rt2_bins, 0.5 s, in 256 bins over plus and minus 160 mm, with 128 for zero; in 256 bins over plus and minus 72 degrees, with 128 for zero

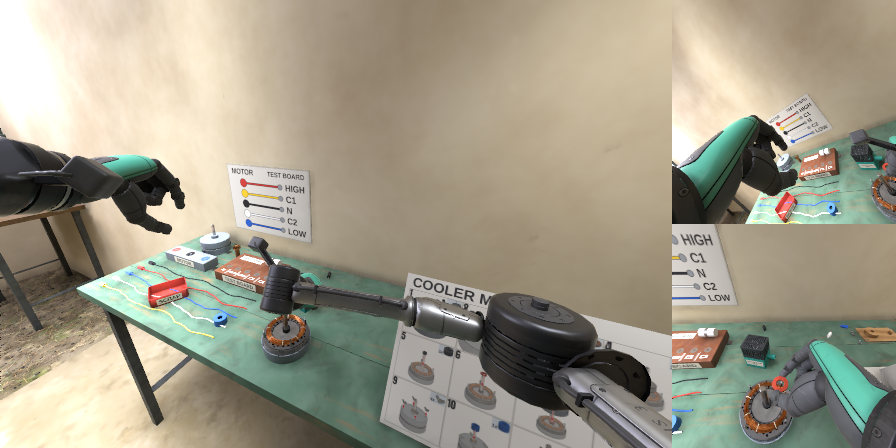R 616 47 983, 44 37 -82, 64 -77 0, 11, tips 15 28 124, 15 64 126, 6 44 66, -10 41 59, -22 41 54. L 517 216 1240, 56 -10 -82, -81 14 -57, 19, tips 15 -23 124, 15 -71 125, 7 -43 74, -10 -41 66, -21 -39 60. Base. Camera 136 -9 1368, 93 -9 -37, -9 -100 1

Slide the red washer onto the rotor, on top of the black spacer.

0 130 132 127 128 128 128 255 127 127 128 128 129 128 128 128 131 128 128 131 128 127 130 128 128 128 128 128 128 206 128 128 128 128 128 128 128 128 128 128 128 128 128 128 128 128 128 128
